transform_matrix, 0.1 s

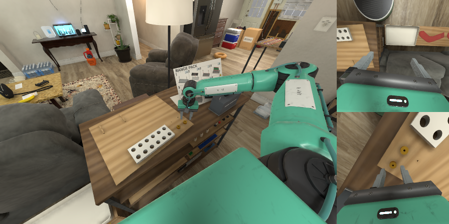R 506 -360 66, 0 0 -100, 52 86 0, 43. L 405 350 366, 0 0 -100, 0 100 0, 110. Base. Head -28 45. Camera 126 -38 600, 63 -33 -71, -46 -89 0
right matrix: -0.856 0.518 -0.002 0.506 0.518 0.856 0.004 -0.360 0.003 0.002 -1.000 0.066; gripper: 0.043
left matrix: -1.000 0.000 -0.002 0.405 0.000 1.000 -0.001 0.350 0.002 -0.001 -1.000 0.366; gripper: 0.110
base: 0.000 0.000 0.000
head: -0.481 0.785

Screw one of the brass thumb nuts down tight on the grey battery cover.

right matrix: -0.855 0.518 -0.002 0.507 0.518 0.855 0.003 -0.361 0.003 0.002 -1.000 0.065
left matrix: -1.000 0.000 -0.001 0.405 0.000 1.000 -0.001 0.349 0.001 -0.001 -1.000 0.366
head: -0.479 0.785
